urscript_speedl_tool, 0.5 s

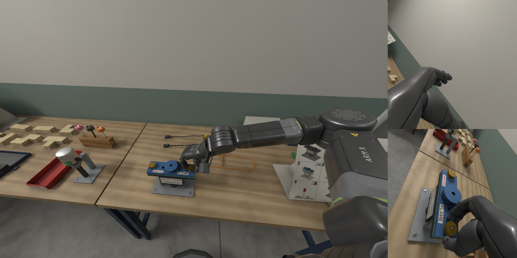R -9 469 321, 1 100 0, -90 1 44, 30, tips 14 24 124, 24 70 125, 6 69 125, -10 43 56, -21 41 51. L -265 -6 190, 50 8 86, 84 19 -50, 96, tips 15 12 123, 21 -106 124, 4 -106 125, -13 -107 122, -28 -104 102. Base. Head -15 38. Camera 1441, 0 62 78, 100 0 0

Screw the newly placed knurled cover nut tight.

speedl(in_tool([-0.001, 0.002, -0.001, -0.01, 0.01, -1.38]), a=5) # right
rq_move(172) # right
set_thumb([0.000, 0.000, 0.000]) # right
set_index([0.000, 0.003, 0.000]) # right
set_middle([0.000, 0.002, 0.000]) # right
set_ring([0.000, -0.005, 0.006]) # right
set_little([-0.001, 0.000, 0.007]) # right
speedl(in_tool([0.000, 0.000, 0.000, 0.00, 0.00, 0.00]), a=5) # left
rq_move(0) # left
set_thumb([0.000, 0.000, 0.000]) # left
set_index([0.000, 0.000, 0.000]) # left
set_middle([0.000, 0.000, 0.000]) # left
set_ring([0.000, 0.000, 0.000]) # left
set_little([0.000, 0.000, 0.000]) # left
set_base([0.000, 0.000, 0.000])
set_head([0.00, 0.00])
